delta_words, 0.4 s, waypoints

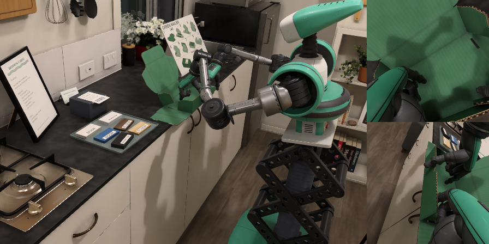R 174 702 1704, 1 100 0, -68 0 -73, 73, tips 15 -12 122, 14 108 123, 6 44 74, -10 40 66, -22 39 60. L 78 698 1583, 30 95 -9, 90 -31 -29, 67, tips 17 10 122, 15 -101 125, 6 -44 74, -10 -40 66, -21 -39 60. Base. Camera 1631, 3 46 89, 100 -6 0

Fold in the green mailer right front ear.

R left 12 up 38 away 20 ccw 1 close 2t500500500i504497501m500500501r500500500l500500501 L right 3 down 12 near 1 tipnear 1 tipright 2 close 15t501498500i502509502m501500500r500501500l500500500 B500500500
